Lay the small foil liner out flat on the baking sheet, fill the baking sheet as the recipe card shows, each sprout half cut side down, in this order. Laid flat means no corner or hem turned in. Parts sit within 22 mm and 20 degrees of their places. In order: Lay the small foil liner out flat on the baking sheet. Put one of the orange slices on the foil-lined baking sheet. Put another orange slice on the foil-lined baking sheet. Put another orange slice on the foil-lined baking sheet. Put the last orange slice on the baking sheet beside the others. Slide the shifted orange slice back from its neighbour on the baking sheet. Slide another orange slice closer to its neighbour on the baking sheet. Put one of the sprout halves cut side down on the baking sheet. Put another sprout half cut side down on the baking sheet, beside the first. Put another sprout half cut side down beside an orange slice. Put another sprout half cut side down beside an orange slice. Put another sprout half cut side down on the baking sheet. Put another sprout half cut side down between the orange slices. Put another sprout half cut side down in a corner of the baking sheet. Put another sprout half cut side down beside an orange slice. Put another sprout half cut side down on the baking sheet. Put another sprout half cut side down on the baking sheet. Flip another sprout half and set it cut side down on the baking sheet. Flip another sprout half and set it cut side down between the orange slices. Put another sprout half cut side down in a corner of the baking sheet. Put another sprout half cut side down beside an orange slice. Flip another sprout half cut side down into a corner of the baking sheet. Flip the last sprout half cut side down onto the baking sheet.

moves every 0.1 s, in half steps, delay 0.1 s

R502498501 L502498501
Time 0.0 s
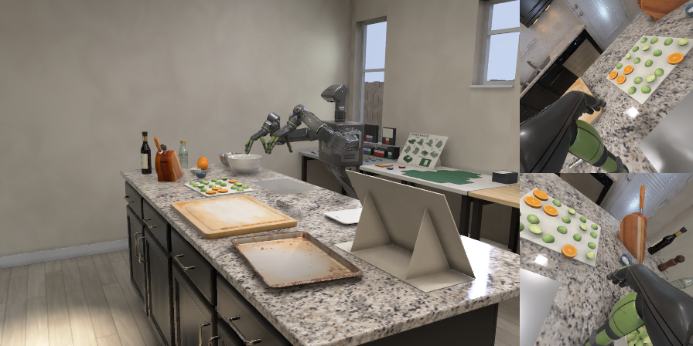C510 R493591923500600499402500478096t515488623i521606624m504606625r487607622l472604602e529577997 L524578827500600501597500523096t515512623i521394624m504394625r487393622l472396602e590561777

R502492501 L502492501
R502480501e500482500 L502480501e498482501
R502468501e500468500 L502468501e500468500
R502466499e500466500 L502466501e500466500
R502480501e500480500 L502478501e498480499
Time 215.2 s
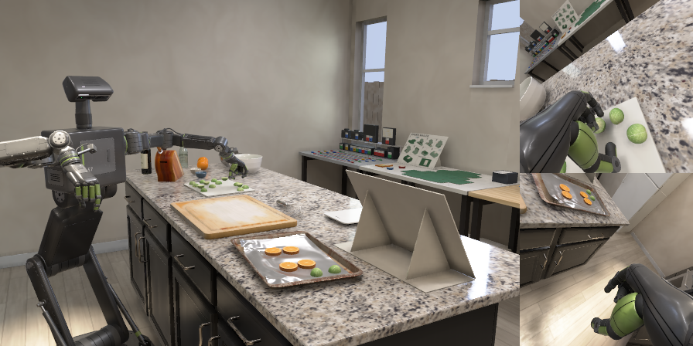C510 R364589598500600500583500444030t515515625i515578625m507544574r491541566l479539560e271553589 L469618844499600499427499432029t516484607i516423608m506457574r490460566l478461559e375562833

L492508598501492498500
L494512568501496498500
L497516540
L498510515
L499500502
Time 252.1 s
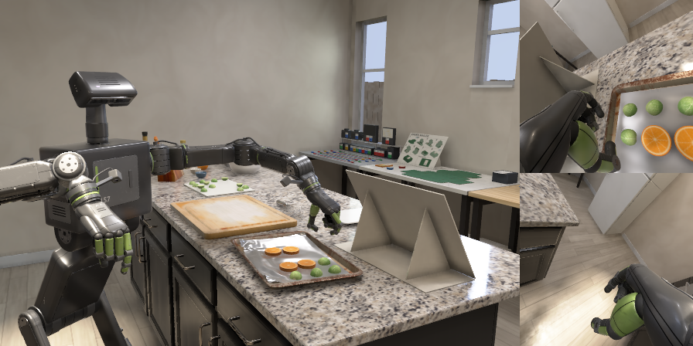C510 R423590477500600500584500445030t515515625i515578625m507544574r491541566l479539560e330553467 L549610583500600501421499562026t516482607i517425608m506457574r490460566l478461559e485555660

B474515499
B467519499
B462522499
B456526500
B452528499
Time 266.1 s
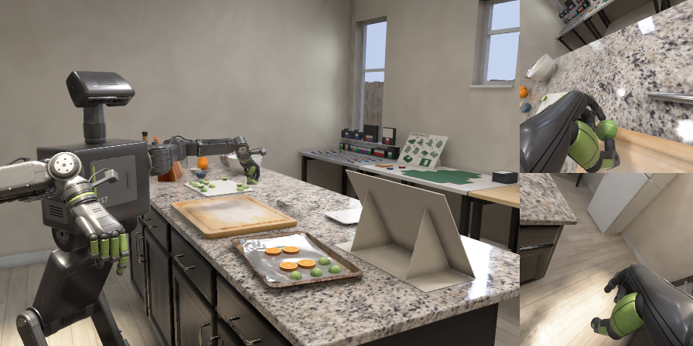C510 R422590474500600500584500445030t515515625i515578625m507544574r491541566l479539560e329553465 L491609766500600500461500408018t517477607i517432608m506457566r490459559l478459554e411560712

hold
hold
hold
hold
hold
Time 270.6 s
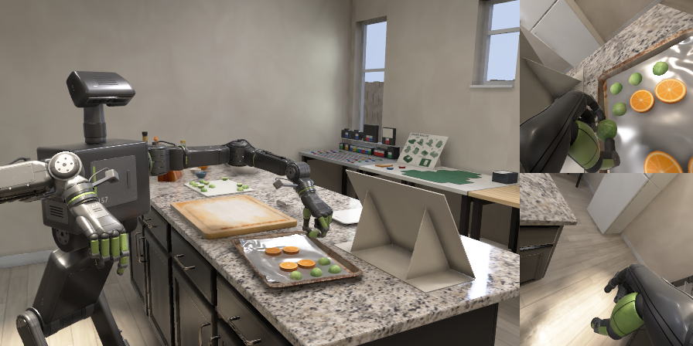C510 R422589474500600500584500445030t515515625i515578625m507544574r491541566l479539560e329553465 L544617597500600500440500580018t517477607i517432608m506457566r490459559l478459554e479558672

hold
hold
hold
L497498503
hold
hold
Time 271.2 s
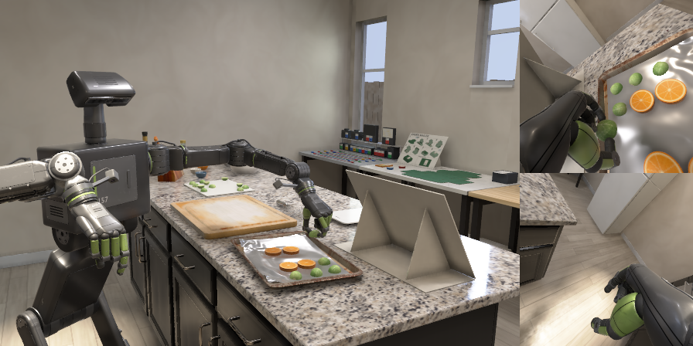C510 R422589474500600500584500445030t515515625i515578625m507544574r491541566l479539560e329553465 L544617597500600500440500580018t517477607i517432608m506457566r490459559l478459554e479558672

hold
L499516502
L501534504
L501550502
L500556500
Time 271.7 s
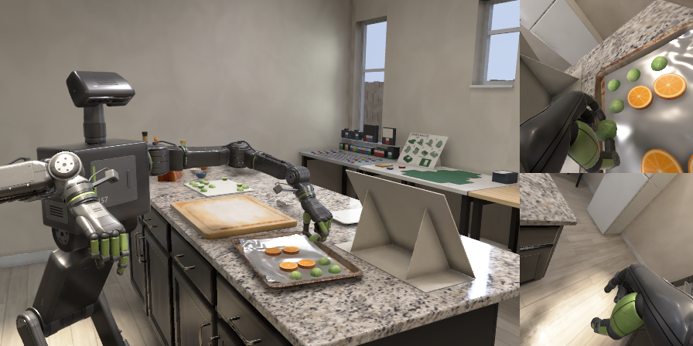C510 R422589474500600500584500445030t515515625i515578625m507544574r491541566l479539560e329553465 L544622598500600500440500580018t517477607i517432608m506457566r490459559l478459554e479559672

L498548501
L498532501t500499500
L498514501i500501500
L498502501t500501500i500499500
Lt500504500i500496500
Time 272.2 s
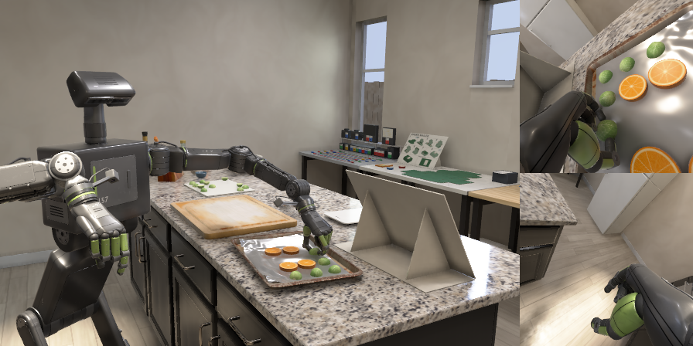C510 R422589474500600500584500445030t515515625i515578625m507544574r491541566l479539560e329553465 L544632598500600500440500580018t517477607i517432608m506457566r490459559l478459554e480563670

Lt498506500i499494500
Lt499505500i499493500m500500504r500500502l500501502
Lt499501499i499496499m500500506r500502503l500501504
Lm500500506r500502504
L498494501m500500504l501501504
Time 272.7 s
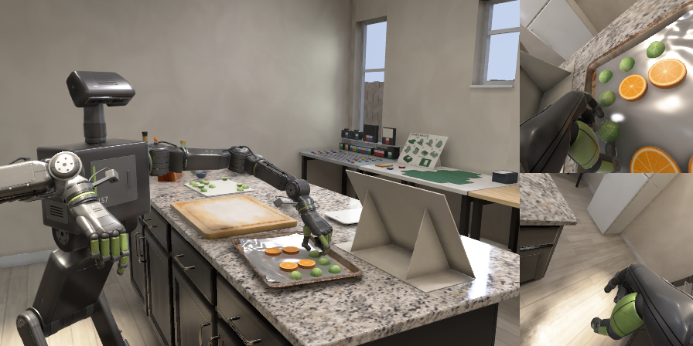C510 R422589474500600500584500445030t515515625i515578625m507544574r491541566l479539560e329553465 L544632598500600500440500580027t516482607i516425608m506457571r490460562l478460556e480563670

L498482501r500500502
L498464501r500500502
L496442501m500500501e498478507
L496424501r500499502e500470506
L496424501
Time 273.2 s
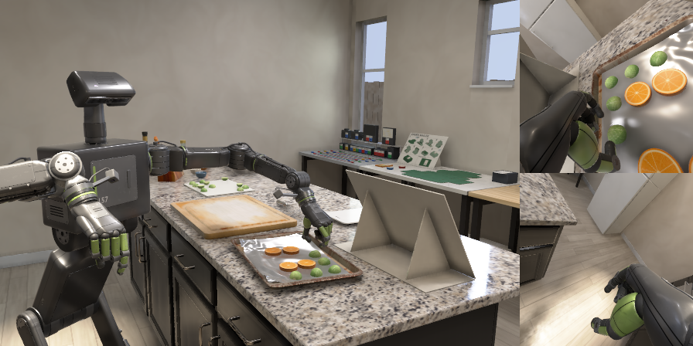C510 R422589474500600500584500445030t515515625i515578625m507544574r491541566l479539560e329553465 L544622598500600500440500580026t516482606i516425607m506457574r490461565l479461559e479561671

L496436501
L498450501
L498468501
L498482501
hold
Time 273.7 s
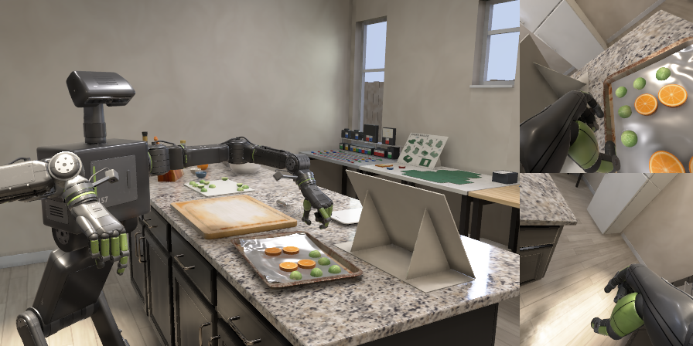C510 R422589474500600500584500445030t515515625i515578625m507544574r491541566l479539560e329553465 L544609598500600500440500580026t516482606i516425607m506457574r490460566l479461559e478556672

hold
hold
B498501500
B494504500
B488508500
B481512500
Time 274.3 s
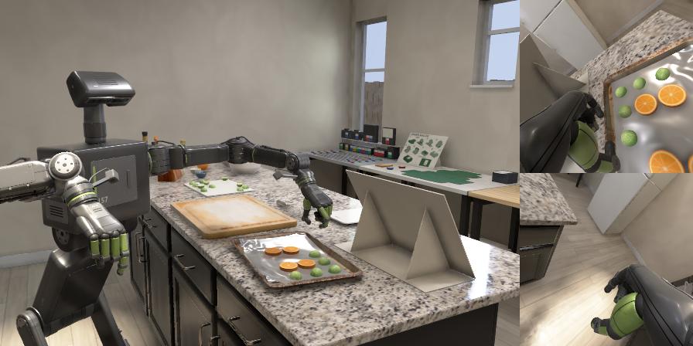C510 R422590475500600500584500445030t515515625i515578625m507544574r491541566l479539560e328553466 L544609598500600500440500580026t516482606i516425607m506457574r490460566l479461559e478556674

B474516500
B468519500
B462523500
B457526500
B453529499
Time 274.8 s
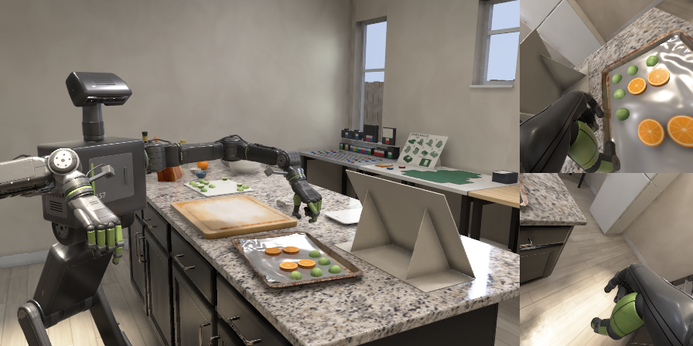C510 R414589491500600500584500445030t515515625i515578625m507544574r491541566l479539560e320553482 L536609615500600500440500580026t516482606i516425607m506457574r490460566l479461559e470556690

B449531499
B446533500
B443535500
B441536500
B439537500
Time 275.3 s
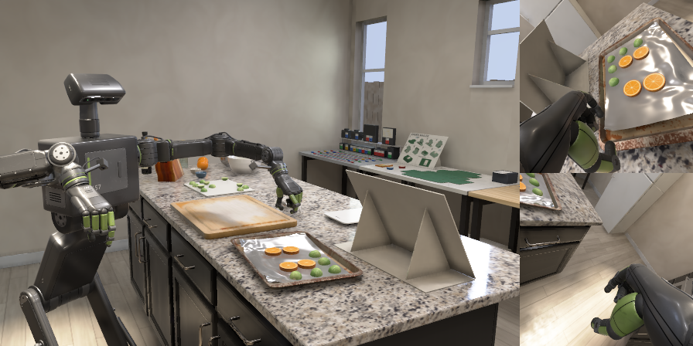C510 R400589521500600500584500445030t515515625i515578625m507544574r491541566l479539560e306553511 L522609644500600500440500580026t516482606i516425607m506457574r490460566l479461559e456556719

B438538500
B438538499
B440536499
B442535500
B445534500
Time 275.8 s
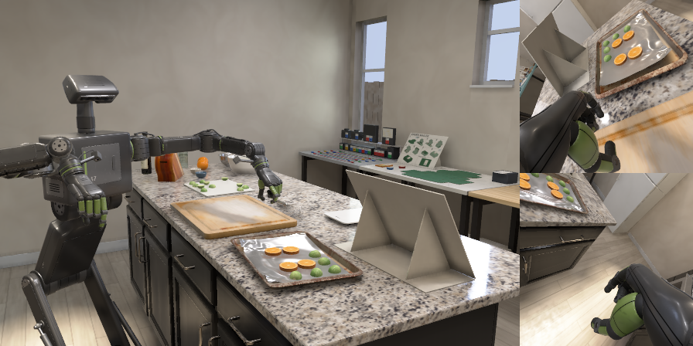C510 R383589556500600500583500445030t515515625i515578625m507544574r491541566l479539560e289553547 L505609679500600500440500580026t516482606i516425607m506457574r490460566l479461559e440556754

B448532500
B451530500
B456527500
B460524499
B466520500
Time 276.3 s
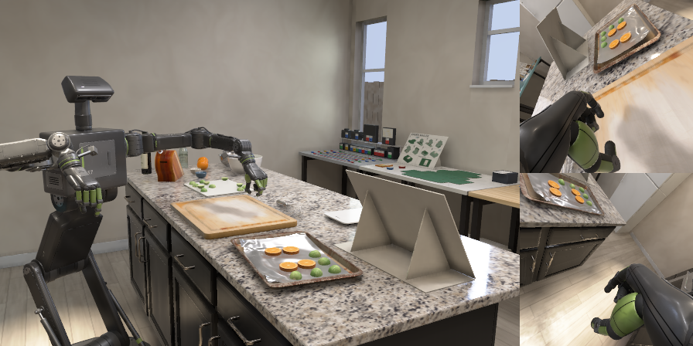C510 R370589585500600500583500445030t515515625i515578625m507544574r491541566l479539560e276553576 L492609709500600500440500580026t516482606i516425607m506457574r490460566l479461559e426556783

B472517500
B479514500
B485510500
B491505500
hold
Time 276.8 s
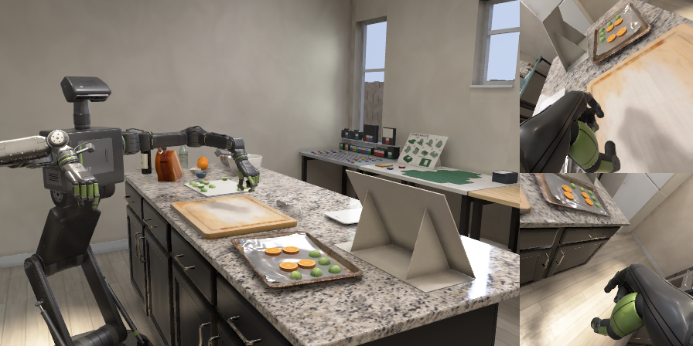C510 R362589601500600500583499445030t515515625i515578625m507544574r491541566l479539560e269553591 L484609724500600500440500580026t516482606i516425607m506457574r490460566l479461559e419556798

hold
hold
hold
hold
hold
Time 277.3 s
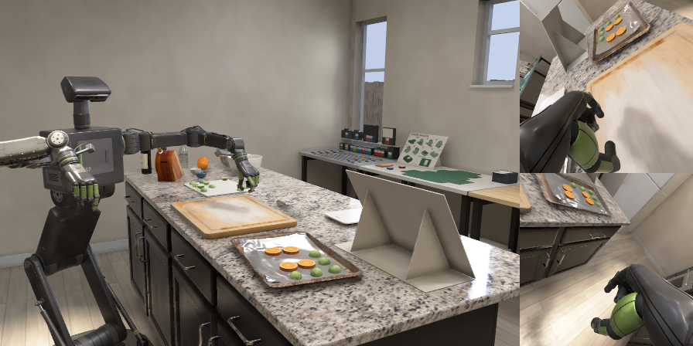C510 R362590600500600500583500445030t515515625i515578625m507544574r491541566l479539560e268553592 L484609723500600500440500580026t516482606i516425607m506457574r490460566l479461559e419556799

hold
hold
hold
L498500523500496500500t500502500i500498500
L498502551500492500500
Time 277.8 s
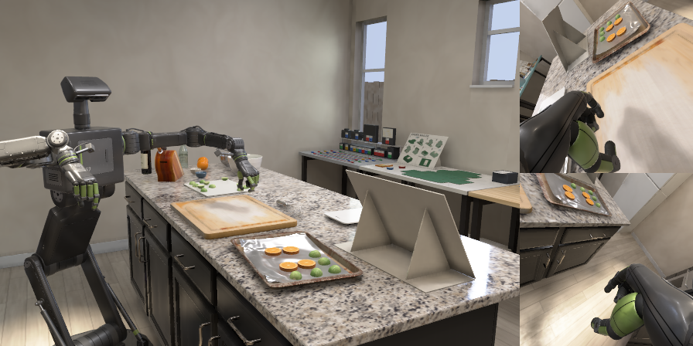C510 R362589601500600500583500445030t515515625i515578625m507544574r491541566l479539560e268553592 L484609724500600500440500580026t516482606i516425607m506457574r490460566l479461559e418556800

L496504580500486500500
L497504599500482500500t500501500
L497506607500478500500
L497506607500476500500
L499506604500474500500
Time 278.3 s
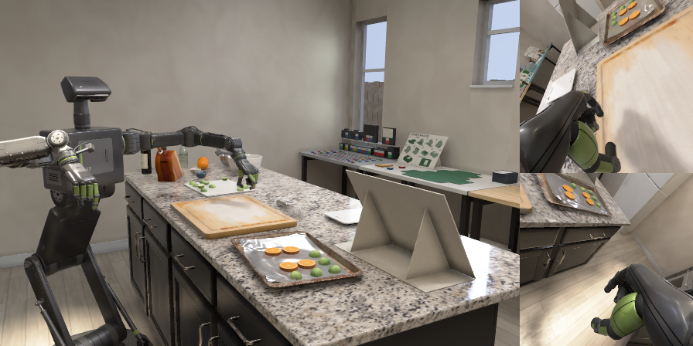C510 R362589601500600500583500445030t515515625i515578625m507544574r491541566l479539560e268553592 L484611745500600500429500571029t516483607i516423607m506457574r490460566l479461559e410557812

L499506606500472500500
L497506605500472500500
L497506605500472500500
L497506607500470500500
L497506605500470500500
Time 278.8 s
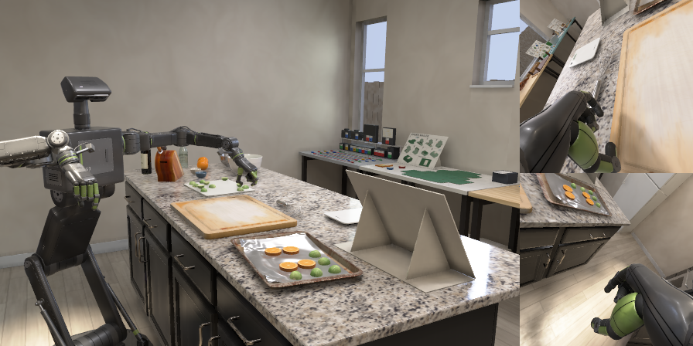C510 R362589601500600500583500445030t515515625i515578625m507544574r491541566l479539560e268553592 L483613774500600500414500550029t516483607i516423607m506457574r490460566l479461559e397558824

L497506605500470500500
L497506605501472502500e468504519
Re499504498 L497506605502472501500e471508516
L497506605502472499500
L499504604499474498500
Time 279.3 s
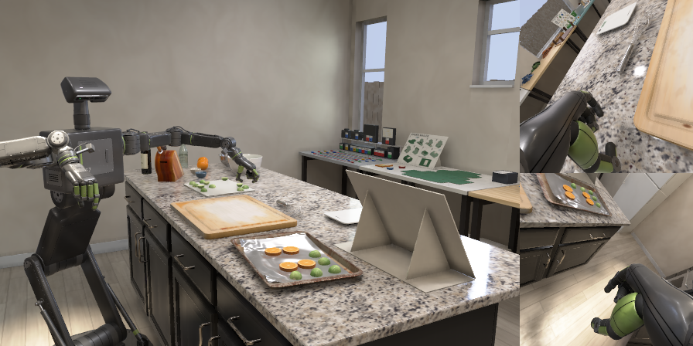C510 R362589601500600500583500445030t515515625i515578625m507544574r491541566l479539560e268553592 L483615803500600500403500525029t516483607i516423607m506457574r490460566l479461559e387559830

L497508605500476500500
L499506606500476500500
L498506602500478500500
L498506594502484499500
L497510586502490499500
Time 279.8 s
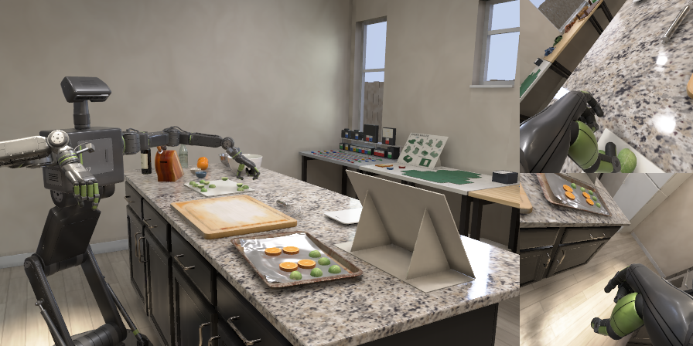C510 R362589601500600500583500445030t515515625i515578625m507544574r491541566l479539560e268553592 L482618832500600499400500502029t516483607i516423607m506457574r490460566l479461559e383559831

L499514561
L499514534
L498508513
hold
L498498499500498500500
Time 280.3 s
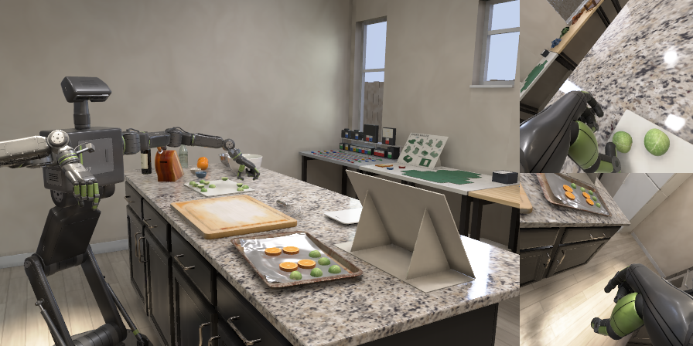C510 R362589601500600500583500445030t515515625i515578625m507544574r491541566l479539560e268553592 L482621846500600500400500498029t516483607i516423607m506457574r490460566l479461559e386560830

hold
hold
L498496501
hold
L496490499500502500500
L493482498500504500500
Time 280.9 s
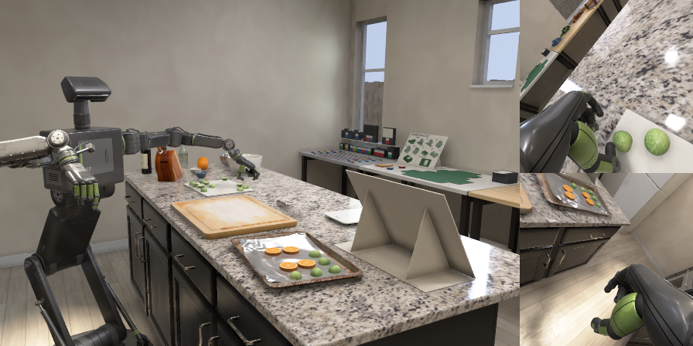C510 R362589601500600500583500445030t515515625i515578625m507544574r491541566l479539560e268553592 L482621847500600500400500497029t516483607i516423607m506457574r490460566l479461559e386560830

L487482498500508500500
L480490497499512498500
L482500497499512498500
L487512499
L493512498500502500500
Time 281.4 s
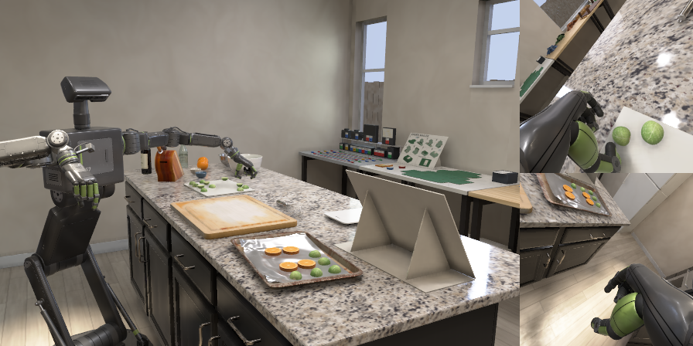C510 R362589601500600500583500445030t515515625i515578625m507544574r491541566l479539560e268553592 L479620846500600500400500505029t516483607i516423607m506457574r490460566l479461559e383560832

hold
hold
L498498499
hold
L498504499
L499516498
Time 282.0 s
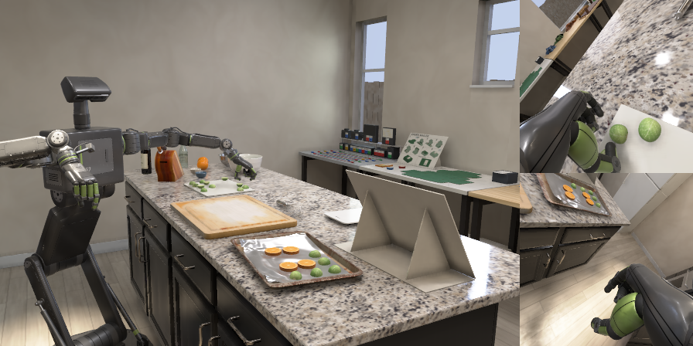C510 R362589601500600500583500445030t515515625i515578625m507544574r491541566l479539560e268553592 L478622846500600500400500506029t516483607i516423607m506457574r490460566l479461559e382560832

L499528498
L499536498
L498534499
L498526499
L498514499
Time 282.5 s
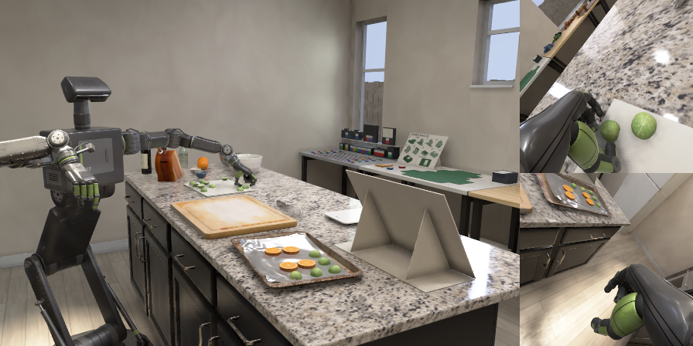C510 R362589601500600500583500445030t515515625i515578625m507544574r491541566l479539560e268553592 L478631846500600500400500506029t516483607i516423607m506457574r490460566l479461559e385561831

hold
hold
Lt500495500i500506501
L498498499t501488500i501512501
hold
Lt502491500i502512500
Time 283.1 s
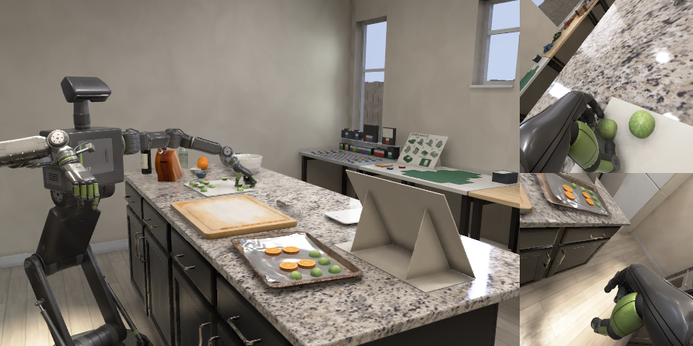C510 R362589601500600500583500445030t515515625i515578625m507544574r491541566l479539560e268553592 L478632846500600500400500506022t516479607i517428608m506457574r490460566l479461559e385561831

Lt500501500i500502499
Lt499503498i501504497m500500498r500500498l500500498
Lt498502498m500500497r500500497
Lt500497498i501505498m500500497l501500497
Lm500500497r500500497
